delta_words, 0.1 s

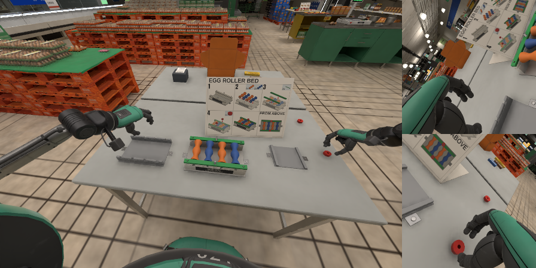R 599 492 380, 0 100 0, -21 0 98, 35, tips 15 22 125, 23 72 126, 7 72 126, -10 40 66, -22 39 59. L -237 369 400, -2 91 42, -61 32 -72, 49, tips 15 -15 124, 24 -78 125, 6 -79 125, -10 -41 66, -21 -39 60. Base. Camera 541, -1 72 70, 100 1 0

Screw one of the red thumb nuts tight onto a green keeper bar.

R right 1 down 15 open 6t500496500i500502500m500502500r500500500l500500500 L right 0 open 1t500500500i500501500m500500500r500500500l500500499 B500500500
